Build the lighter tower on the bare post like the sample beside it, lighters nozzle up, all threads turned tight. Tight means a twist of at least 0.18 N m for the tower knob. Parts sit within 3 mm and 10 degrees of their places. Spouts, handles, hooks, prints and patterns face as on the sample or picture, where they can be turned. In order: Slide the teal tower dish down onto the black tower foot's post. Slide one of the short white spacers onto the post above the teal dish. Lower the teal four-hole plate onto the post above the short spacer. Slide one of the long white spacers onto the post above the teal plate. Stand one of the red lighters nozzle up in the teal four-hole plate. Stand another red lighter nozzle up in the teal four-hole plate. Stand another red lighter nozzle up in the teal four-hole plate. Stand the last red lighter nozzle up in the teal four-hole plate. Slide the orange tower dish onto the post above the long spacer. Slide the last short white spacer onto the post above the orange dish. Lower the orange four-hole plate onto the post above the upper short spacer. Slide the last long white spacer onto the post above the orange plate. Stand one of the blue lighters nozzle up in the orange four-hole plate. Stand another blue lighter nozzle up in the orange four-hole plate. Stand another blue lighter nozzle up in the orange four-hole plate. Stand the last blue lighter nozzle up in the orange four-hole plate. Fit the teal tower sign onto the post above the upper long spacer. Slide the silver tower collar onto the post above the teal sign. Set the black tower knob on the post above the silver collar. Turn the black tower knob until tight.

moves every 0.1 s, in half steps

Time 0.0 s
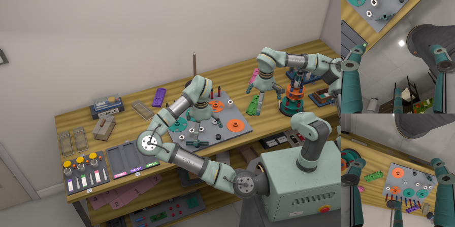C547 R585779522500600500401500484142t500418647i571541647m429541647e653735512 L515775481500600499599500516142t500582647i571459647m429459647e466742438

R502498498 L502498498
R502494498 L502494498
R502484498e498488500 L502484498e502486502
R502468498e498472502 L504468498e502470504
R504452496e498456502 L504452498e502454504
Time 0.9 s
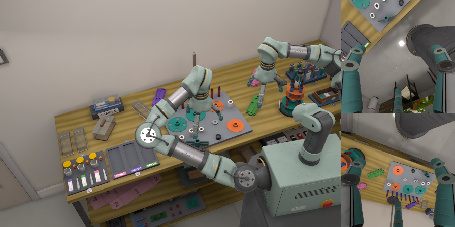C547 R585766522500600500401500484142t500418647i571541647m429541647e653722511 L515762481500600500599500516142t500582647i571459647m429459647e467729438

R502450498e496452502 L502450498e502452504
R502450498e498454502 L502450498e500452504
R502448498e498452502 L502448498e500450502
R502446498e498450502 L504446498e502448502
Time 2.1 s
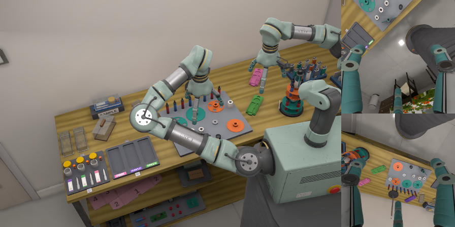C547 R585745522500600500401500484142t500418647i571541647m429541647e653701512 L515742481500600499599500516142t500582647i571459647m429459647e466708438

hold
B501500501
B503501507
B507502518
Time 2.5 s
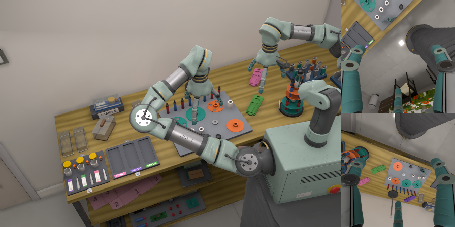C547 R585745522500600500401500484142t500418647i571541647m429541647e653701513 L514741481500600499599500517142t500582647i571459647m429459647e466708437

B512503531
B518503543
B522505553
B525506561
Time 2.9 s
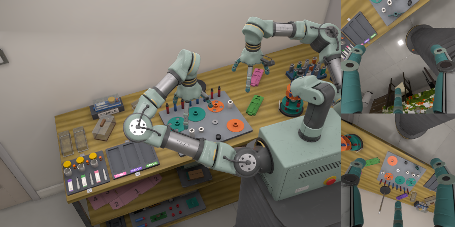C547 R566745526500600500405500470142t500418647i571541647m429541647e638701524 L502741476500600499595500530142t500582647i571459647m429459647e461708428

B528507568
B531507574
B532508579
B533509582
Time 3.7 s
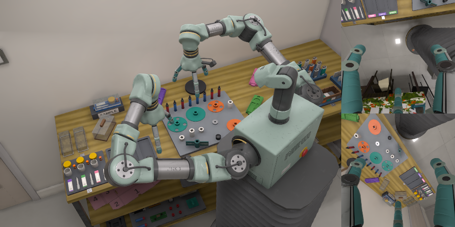C547 R504745521500600500427500432142t500418647i571541647m429541647e571701550 L469742448501600500573500569142t500582647i571459647m429459647e453708387

B527507566
B524506558
B519504548
B515503537
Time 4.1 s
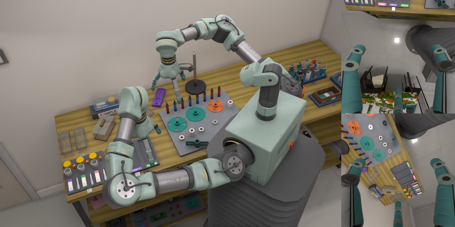C547 R484745513501600500439500421142t500418647i571541647m429541647e543701552 L460742435501600500561500579142t500582647i571459647m429459647e455708371

B511502526
B506501515
hold
hold
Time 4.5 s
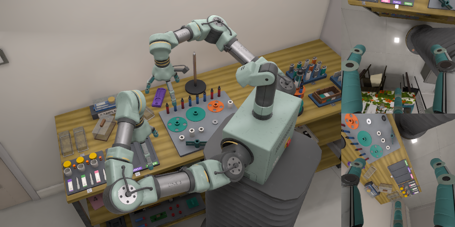C547 R480745510500600500442500419142t500418647i571541647m429541647e535701552 L459741432501600500558500582142t500582647i571459647m429459647e456708366

hold
hold
hold
hold
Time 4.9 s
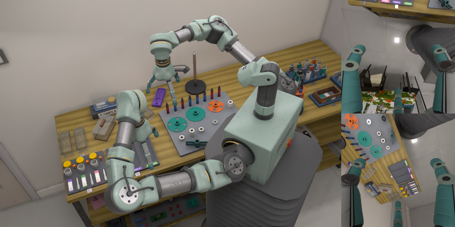C547 R480745510500600500442500419142t500418647i571541647m429541647e535701552 L459741432501600500558500581142t500582647i571459647m429459647e456708367

hold
hold
hold
Rt500501499i499499499m501499499
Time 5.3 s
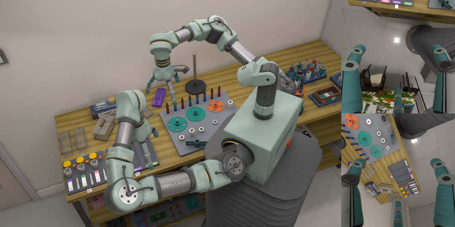C547 R480745510500600500442500419142t500418647i571541647m429541647e535701552 L459741432501600500558500581142t500582647i571459647m429459647e456708367

R504498500t500507502i490495503m510495503
Rt500525507i483490505m516491505
Rt500525506i483490504m517490504
Rt500525504i483490503m513493502
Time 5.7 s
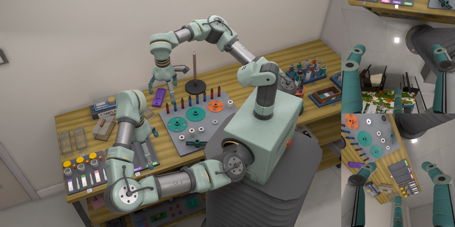C547 R480745510500600500442500419106t500442653i554531651m446532651e535701552 L459741432501600500558500581142t500582647i571459647m429459647e456708367

Rt500526501i483490501m508495500
Rt500525499i483490500m507496499 L504498500
Rt500525497i483490499m507496499
Rt500525494i483490498m507496499
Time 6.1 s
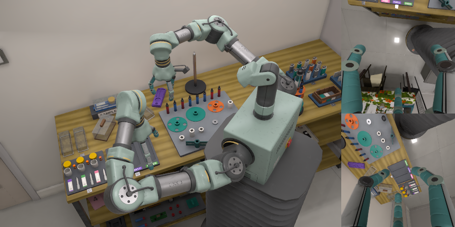C547 R480745510500600500442500419063t500473651i534519651m455526650e535701552 L459742432501600500558500581142t500582647i571459647m429459647e456708367

Rt500519495i486492497m506496499
Rt500511496i489494496m506497498
Ri493496497m505497498
Rm505497498
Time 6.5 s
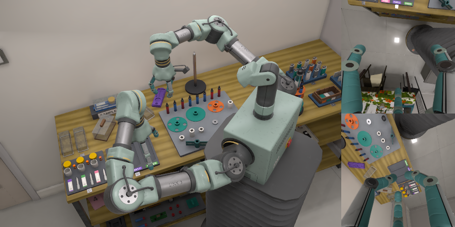C547 R480745510500600500442500419037t500488647i521512647m462522648e535701552 L459742432501600500558500581142t500582647i571459647m429459647e456708367

hold
Rm502499499
R506496500
R508496501
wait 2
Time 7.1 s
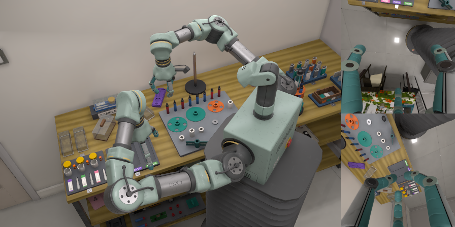C547 R480745510500600500442500419034t500489647i520511647m464521647e535701552 L459742432501600500558500581142t500582647i571459647m429459647e456708367

hold
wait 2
R504498498498498500500
R504502496494496500500
R507506492490492499500e500510506
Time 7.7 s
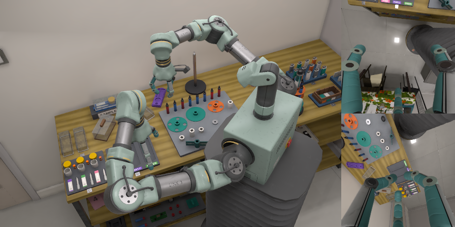C547 R481745510501600498443499418034t500489647i520511647m465521647e535701552 L459742432501600500558500581142t500582647i571459647m429459647e456708367

R507508490486488499500e503512510
R509510487482486499500e503514512
R509512483478484500500e505520516
R510514479474482502500e505526518
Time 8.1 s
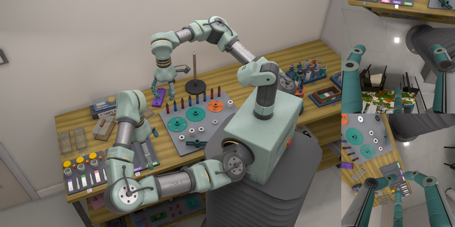C547 R482748507502599486451489414034t500489647i520511647m465521647e536704555 L459742432501600500558500581142t500582647i571459647m429459647e456708367

R510512475470480502500e507528521
R512510471464478503500e506532523
R512508467460478503500e510534525
R513506463455478507500e512538527
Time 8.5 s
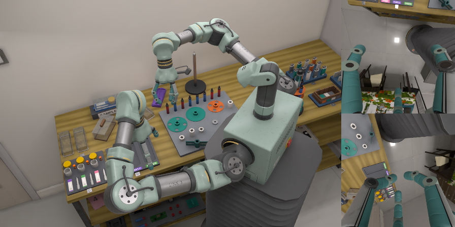C547 R483750501504593465463468413034t500489647i520511647m465521647e538709559 L459742432501600500558500581142t500582647i571459647m429459647e456708367

R513500461451480508500e514542529
R513492461447482510500e518544531
R511484461443486512500e520546532
R507476462441490514500e524548532
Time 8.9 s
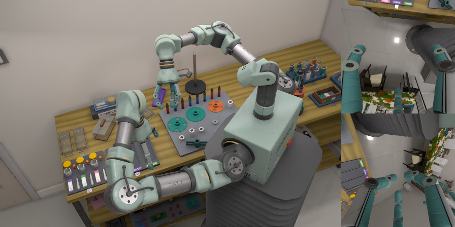C547 R485748492504577436475439425034t500489647i520511647m465521647e541716565 L459742432501600500558500581142t500582647i571459647m429459647e456708367

R502468468437496517500e524554532
R498460476435502517500e528556532
R493452485434508519500e532558532
R486444497434514519500e536554531
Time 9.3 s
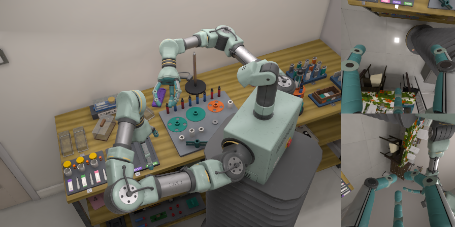C547 R483740487495546411483412456034t500489647i520511647m465521647e547725571 L459742432501600500558500581142t500582647i571459647m429459647e456708366

R479442511435522517500e536560529
R472444526435528515500e538560527
R465446544437536511500e542560525
R457454561439542508500e546556525
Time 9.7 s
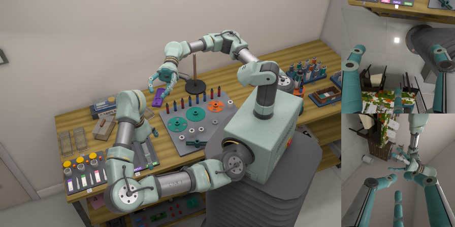C547 R476729492475506403487401497034t500489647i520511647m464521647e554735576 L459742432501600500558500581142t500582647i571459647m429459647e456708366

R452466579444550504500e547558521
R449482597448554498500e551558520
R450498609454558493500e555556518
R453520619459560485500e551554514
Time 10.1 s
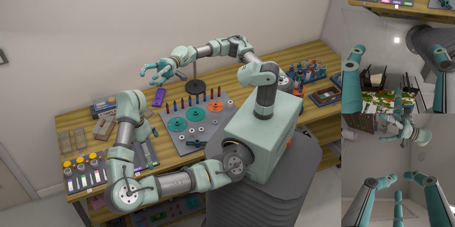C547 R465726511444479420490406532034t500489647i520511647m464521647e564745580 L459741432501600500558500581142t500582647i571459647m429459647e456708366

R459544625466560477500e553550512
R465566628470558470500e555546510
R477586627475556464500e556540508
R489606620477552458500e556538506
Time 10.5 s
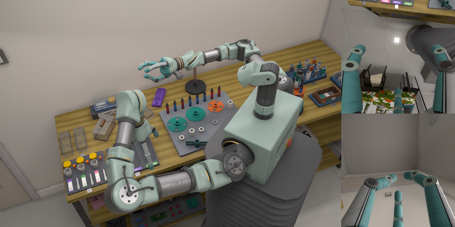C547 R458739535416481450488416552034t500489647i520511647m464521647e574753582 L459742432501600500558500581142t500582647i571459647m429459647e456708366

R504622611481548455500
R519634598486542449500
R534642589494538447500e554522502
R547644578502532446500e552520500
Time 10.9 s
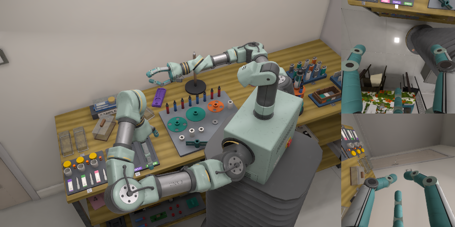C547 R461765554404507474478425563034t500489647i520511647m464521647e586759583 L459741432501600500558500581142t500582647i571459647m429459647e456708366

R559642564510524445500e548522497
R571634549516516445500e546516497
R580624536518508447500e546508499
R586616526516502449500e540508497
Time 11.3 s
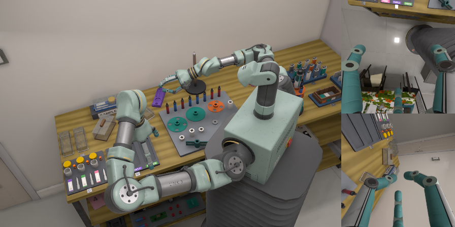C547 R474790563410541486459430558034t500489647i520511647m464521647e595762583 L459742432501600500558500581142t500582647i571459647m429459647e456708366

R589604516514496451500e538508497
R590592507511492453500e534506496
R590582501511490457500e530504496
R587570494509486461500e528504496
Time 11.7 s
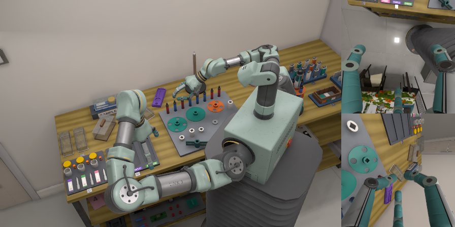C547 R490809565426566486438441551034t500489647i520511647m464521647e603764582 L459741432501600500558500581142t500582647i571459647m429459647e456708367

R583560492507486464500e526504496
R577550490504484468500e522500498
R571540491504486472500e520500497
R563532489502486476500e516500497
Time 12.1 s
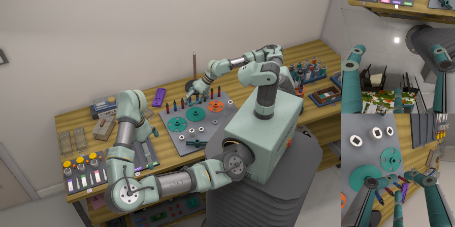C547 R505818564441579482423452542034t500489647i520511647m464521647e608764582 L459742432501600500558500581142t500582647i571459647m429459647e456708367

R553526490501488480500e512504497
R543518491501488484500
R533514492501490488500
R523506494
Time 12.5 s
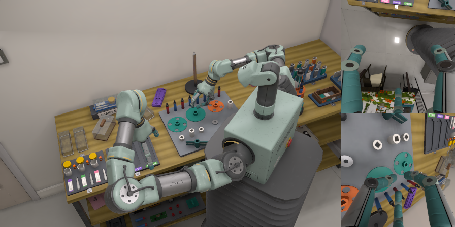C547 R512822562451584479416460537034t500489647i520511647m464521647e611764581 L459742432501600500558500581142t500582647i571459647m429459647e456708367

R512502495500498496500
hold
hold
R502498500
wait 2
